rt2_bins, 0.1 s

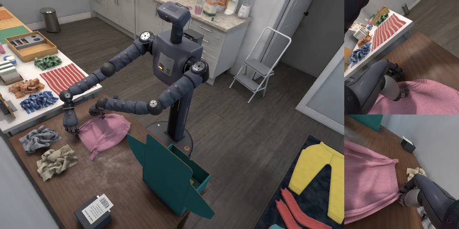R 703 -143 31, 1 15 -99, 48 87 14, 0, tips 14 41 125, 21 53 126, 4 53 126, -12 47 121, -28 49 110. L 519 -182 18, -4 1 -100, -3 100 1, 39, tips 15 -20 124, 21 -73 125, 4 -74 125, -12 -74 122, -28 -74 109. Base. Camera 959 757 1057, -56 -43 -71, -69 72 11

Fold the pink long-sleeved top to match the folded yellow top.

0 128 128 128 128 128 128 255 128 128 128 128 128 128 128 128 128 128 128 128 128 128 128 128 129 128 128 128 128 173 128 127 128 128 129 128 128 129 128 128 129 128 128 129 128 128 128 128
